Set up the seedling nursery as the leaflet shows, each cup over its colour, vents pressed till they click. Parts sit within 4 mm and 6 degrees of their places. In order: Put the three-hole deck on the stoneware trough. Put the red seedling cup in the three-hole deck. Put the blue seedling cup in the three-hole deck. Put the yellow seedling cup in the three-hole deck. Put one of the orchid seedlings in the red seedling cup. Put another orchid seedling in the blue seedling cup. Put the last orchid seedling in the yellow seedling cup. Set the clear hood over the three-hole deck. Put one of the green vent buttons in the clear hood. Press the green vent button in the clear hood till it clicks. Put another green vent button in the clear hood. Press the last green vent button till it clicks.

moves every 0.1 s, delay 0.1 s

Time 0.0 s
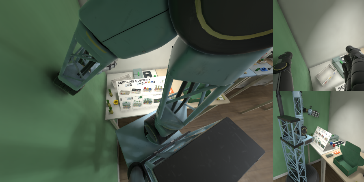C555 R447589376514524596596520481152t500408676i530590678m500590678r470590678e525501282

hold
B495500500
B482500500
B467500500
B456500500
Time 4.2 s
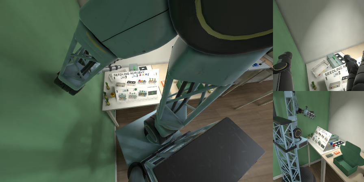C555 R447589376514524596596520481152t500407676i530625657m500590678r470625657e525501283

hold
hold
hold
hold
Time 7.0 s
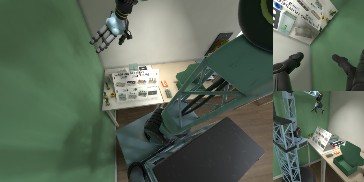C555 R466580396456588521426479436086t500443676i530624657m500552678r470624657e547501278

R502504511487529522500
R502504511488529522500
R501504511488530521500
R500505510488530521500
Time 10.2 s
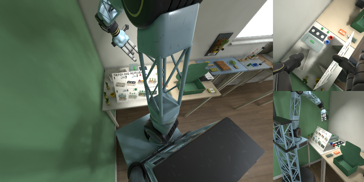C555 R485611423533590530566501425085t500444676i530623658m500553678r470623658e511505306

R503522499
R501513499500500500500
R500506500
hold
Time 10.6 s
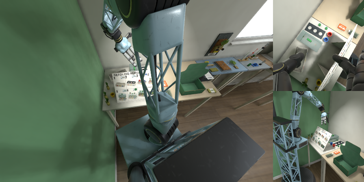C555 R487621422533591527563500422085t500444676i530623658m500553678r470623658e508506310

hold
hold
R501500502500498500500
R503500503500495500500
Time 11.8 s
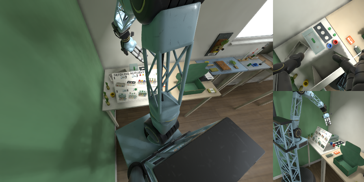C555 R493623430518592534590498455085t500444676i530623658m500553678r470623658e514505310

R508501508499487501500
R506502506499489501500e509500504
R505502505499491500500e512500505
R505501505499493500500e513500506
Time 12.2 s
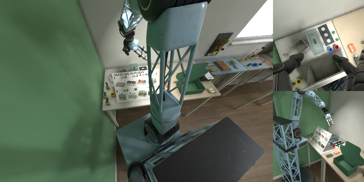C555 R496624433511593535596498473085t500444676i530623658m500553678r470623658e518505311

R504501505499493500500e513500506
R504502505499492500500e512500506
R505502505499492500500e513501506
R505502505499492501500e513501506
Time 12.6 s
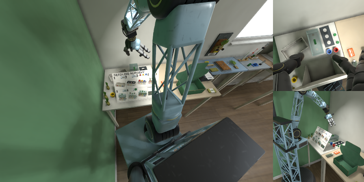C555 R498625435508594534599497485085t500444676i530623658m500553678r470623658e523505314

R505502505499491501500e513501506
R505502505499491500500e514501506
R506502506499491500500e515501507
R506502506499491500500e515502508
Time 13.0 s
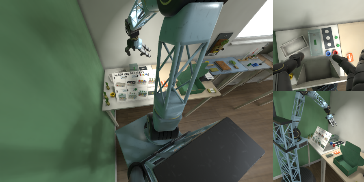C555 R500625437503594534600497498085t500444676i530623658m500553678r470623658e529505316

R506503506499490500500e515502508
R506504506499489500500e517503509
R507504508499488500500e519504511
R508505509499486500500e521505513
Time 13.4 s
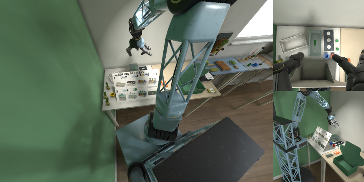C555 R503627440498595532599497514085t500444676i530623658m500553678r470623658e536506320

R509506510498484500500e523507515
R510507511498483499500e525508517
R511508512498482499500e530511520
R510509512498481499500e536514522
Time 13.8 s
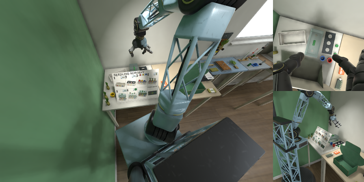C555 R506630444492595529593496537085t500444676i530623658m500553678r470623658e545509327

R511510512499481499500e541518523
R511510512499481499500e544521524
R511510512498481499500e546525525
R510511512499482499500e546529526
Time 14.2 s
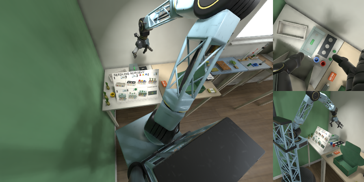C555 R511634449487596523578495563085t500444676i530623658m500553678r470623658e562517337

R510513512499482499500e546533526
R510513512499482499500e540534525
R510514512499481499500
R510515512499481498500
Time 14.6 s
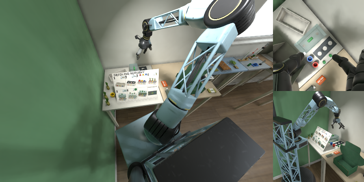C555 R515639455483597518557495582085t500444676i530623658m500553678r470623658e580530348

R510517512500482498500
R509519512500482498500
R510521512500482498500
R510523511500481498500
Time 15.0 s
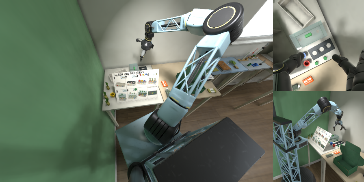C555 R519647460482598512532494595085t500444676i530623658m500553678r470623658e589542356

R510526511500481498500
R509530512500482498500e507527519
R509536512501482498500
R509543511501482498500
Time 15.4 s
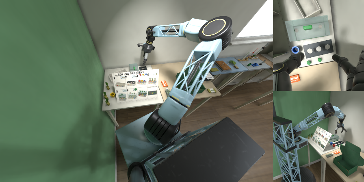C555 R524659465482598507504494600085t500444676i530623658m500553678r470623658e594554365

R509548509501485498500
R506550508501489498500
R503544505501493499500e501524515
R502537502501496499500
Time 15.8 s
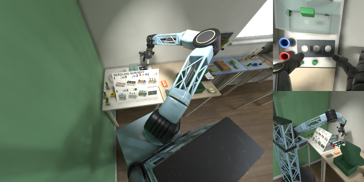C555 R527680468483598503483494598085t500444676i530623658m500553678r470623658e597569374

R501525500
R500516500
R500507500500500500500
hold
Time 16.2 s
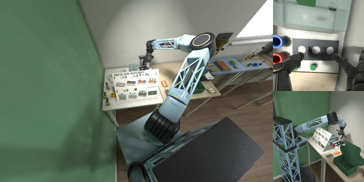C555 R527690469484599504480493598085t500444676i530623658m500553678r470623658e597575377

hold
hold
R499505499t500501500m500499500
R499510498t500502500m500497500
R499516498t500508499i500499501m500487499r500499501
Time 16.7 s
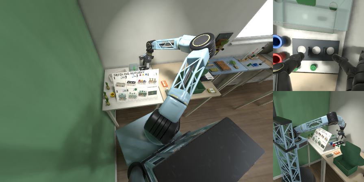C555 R527691469483599503480493598085t500445676i530623658m500553678r470623658e597576378

R499520498t500502500i500501498m500499500r500501498
R499521499i500502498r500502498
R500519500i500503497r500503497
R500514500i500503497m500502500r500503497
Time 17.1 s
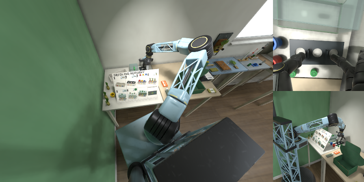C555 R527699468483599503480494598077t500448676i530621660m500549678r470621660e597580379

R500508500i500504496r500504496
R500503500
Ri500503497r500503497
hold
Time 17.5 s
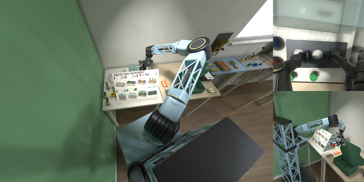C555 R527703468483599503480493598080t500447676i530621661m500550678r470621661e597583380

hold
Rt500504500i500504496m500496500r500504496
Rt500507500m500493500
Rt500510500m500490500
Rt500502500m500497500
Rt500506499i500503498m500491499r500503498
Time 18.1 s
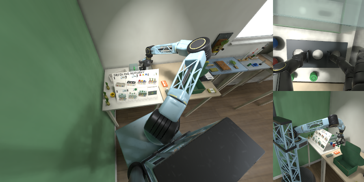C555 R527703468483599503480493598067t500453676i530619662m500544678r470620661e597583380

Rt500511498i500499501m500483497r500499501
Rt500514498i500495504m500479496r500495504
R500500500i500491507r500491507
R500497500t500516498i500492506m500478496r500491506
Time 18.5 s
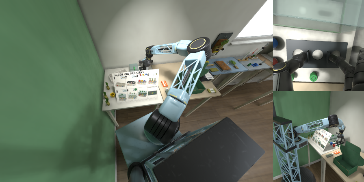C555 R527703468483599503480493598065t500454676i530617664m500542678r470617664e597583380

R500492500i500494505r500493505e498492497
R500481499i500495504r500493504
R500469499i500497502r500493504
R498458499500501500500
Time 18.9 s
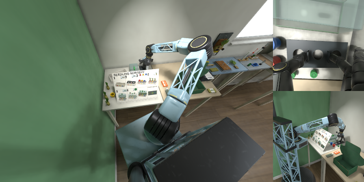C555 R527697468483599504480493598064t500455676i530609670m500543678r470607671e597580379

R495452499500503500500t500514497i500499500m500477495r500494503
R489449497500505500500i500498501r500494503
R483451494500508500500i500497502r500494503e487466488
R475456491500512500500i500495503r500495502
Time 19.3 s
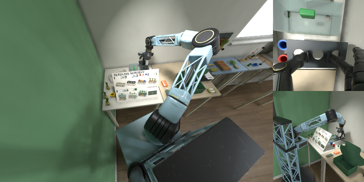C555 R524677467484599505486493599064t500455676i530607671m500543678r470600674e596569374

R467460489499515500500
R464467488499517500500t500514498i500498501r500497501
R462474487500517500500i500499501
R461480487500517500500e470472493
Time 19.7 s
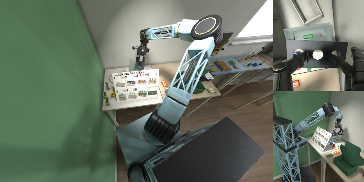C555 R510661462485599508510493599064t500455676i530603673m500543678r470595676e587554370

R461485487500518501500e468475495
R461490487500518501500i500503498
R462493487500518500500
R462496487500517500500
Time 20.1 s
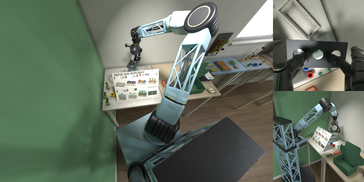C555 R493655457488598512536493593064t500455676i530604673m500543678r470594676e573544367

R462500487500517500500i500500499
R462503487500518500500
R461507487500518500500i500497502e460490500
R461511487500518500500i500494503
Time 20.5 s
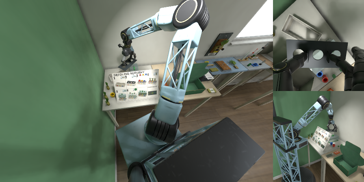C555 R477656451491599515560493580064t500455676i530604672m500543678r470594676e559538367

R462516487501518500500
R463522488501517500500i500498501
R463529488500517500500i500497501
R468537489500515500500
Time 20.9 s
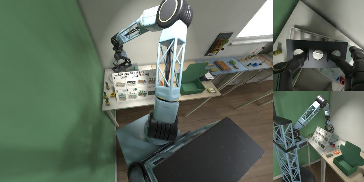C555 R461664446496599517579493561064t500455676i530599675m500543678r470594676e542537369

R476542492501511500500
R484541494501507500500i500498501
R492536497500504500500e481514512
R497527499
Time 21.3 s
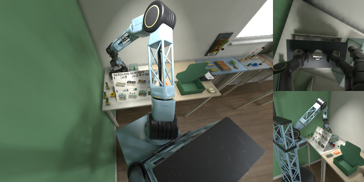C555 R451682443499599517587493548064t500455676i530595676m500543678r470594676e528543376

R499517500
R501509500
hold
R500500499
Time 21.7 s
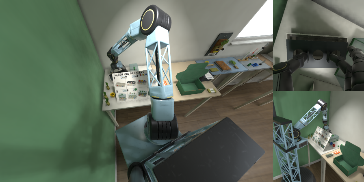C555 R451689443499599517588493548064t500455676i530595677m500543678r470594676e524547379

hold
hold
R498500503500501500500
R497500506
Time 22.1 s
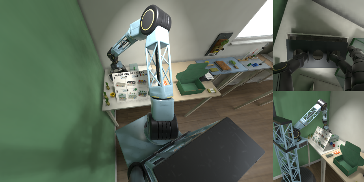C555 R451689443499599517588493548064t500455676i530595677m500543678r470594676e524547379

R496500508
R497500507
R497500504
R498500502
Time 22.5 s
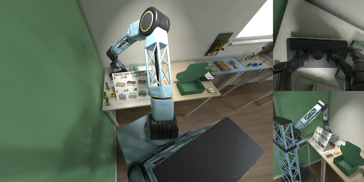C555 R449689446499599517588493547064t500455676i530595677m500543678r470594676e524549380

R500502501
R501504501
R500506500500501501500
R500506499
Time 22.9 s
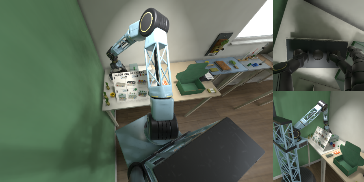C555 R449690446499599517588493547064t500455676i530595677m500543678r470594676e523550381

R500506499500500500500
R500506500
R500504500
R501502500
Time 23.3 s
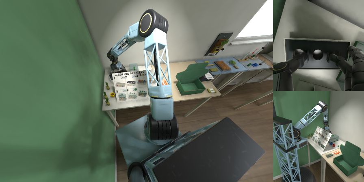C555 R449693446499599517588493547064t500455676i530595677m500543678r470594676e523551382

hold
R500500500
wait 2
R500500500t500507499m500488498
R500501500t500501500m500499500
R500501500t500499500m500501500
R500501500
Rt500499500m500501500
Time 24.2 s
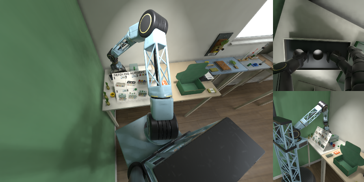C555 R449694446498599517588493547067t500454676i530595677m500544678r470594676e523552382

R500499500t500499500
R501493500t500495500i500502499m500504500r500502499
R501485500t500492500i500516491m500507500r500515492
R503473500t500487501i500529482m500499500r500529482
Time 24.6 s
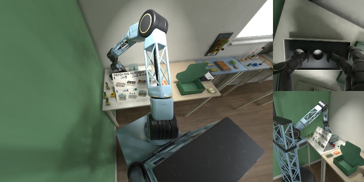C555 R449693446498599517588493547070t500452676i530595676m500546678r470595676e523551382

R507464501t500496501i500518489m500488499r500519489
R519460505501498501500t500487500i500514489m500502500r500515489
R532463510502496502500t500494499e530477481
R543471514504493503500t500499499
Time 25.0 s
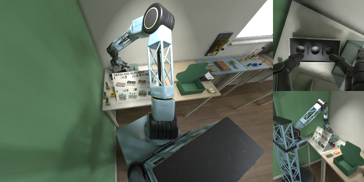C555 R453679447498598518588493548078t500441677i530617663m500543678r470620661e530544377

R546479515506490505500t500506499e542482481
R546487515506489506500t500507500e543488484
R543492514506490506500t500506500
R541496514505490506500t500501500m500498500
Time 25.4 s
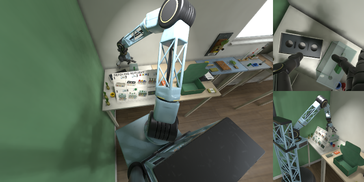C555 R471669453489596525581495558086t500442676i530622659m500551678r470623659e546536369

R540499513505490507500t500506500i500501499m500490499r500500499
R541500512505490507500t500502500i500503497m500501500r500502498
R539502509505490507500t500502500m500503500r500504496
R539504507504490507500i500504496r500505496e557521493
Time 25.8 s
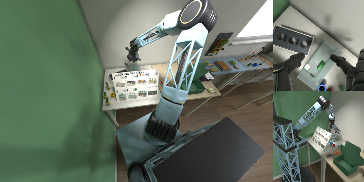C555 R489668459476592530572496570076t500446676i530621660m500546678r470620661e568539365

R539505506504490507500i500504496r500505496e559527492
R540505503504491507500r500503497
R541507498503491507500i500503497
R541509495503491507500
